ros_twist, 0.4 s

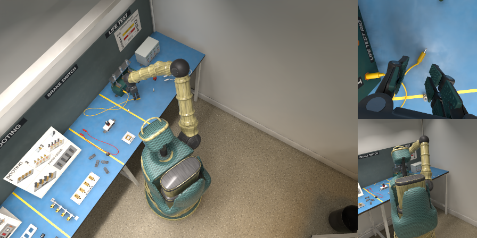R 655 -121 77, 0 -1 -100, -100 5 0, 46. Base. Camera -419 204 1847, 35 -25 -90, -59 -80 -1

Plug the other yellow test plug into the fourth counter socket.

twist: {linear: {x: -0.016, y: -0.006, z: -0.030}, angular: {x: 0.00, y: 0.02, z: -0.45}}
gripper: {position: 0.046}
cmd_vel: {linear: {x: 0.000, y: 0.000}, angular: {z: 0.000}}
